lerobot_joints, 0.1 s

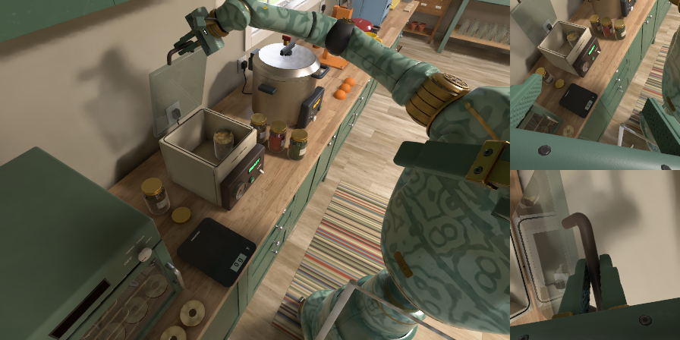R joints 107 75 -93 70 -125 57 -70, 579 -639 507, 77 -33 -55, 41 -40 82, 12. L joints 99 33 -40 98 -93 110 -76, 353 90 689, -4 -80 -60, -84 36 -42, 110. Torso joints 550. Camera 569 193 866, -18 -65 -74, -97 23 3
{"right_j1.pos": 106.6, "right_j2.pos": 74.7, "right_j3.pos": -92.9, "right_j4.pos": 69.8, "right_j5.pos": -124.9, "right_j6.pos": 57.0, "right_j7.pos": -69.7, "right_grip.pos": 11, "left_j1.pos": 99.4, "left_j2.pos": 33.2, "left_j3.pos": -40.0, "left_j4.pos": 97.6, "left_j5.pos": -92.7, "left_j6.pos": 110.1, "left_j7.pos": -76.0, "left_grip.pos": 100, "t1.pos": 550.2}

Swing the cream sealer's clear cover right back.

{"right_j1.pos": 104.4, "right_j2.pos": 65.9, "right_j3.pos": -91.2, "right_j4.pos": 51.7, "right_j5.pos": -119.1, "right_j6.pos": 51.6, "right_j7.pos": -78.4, "right_grip.pos": 7, "left_j1.pos": 99.3, "left_j2.pos": 33.2, "left_j3.pos": -40.0, "left_j4.pos": 97.5, "left_j5.pos": -92.7, "left_j6.pos": 110.1, "left_j7.pos": -76.1, "left_grip.pos": 100, "t1.pos": 550.3}
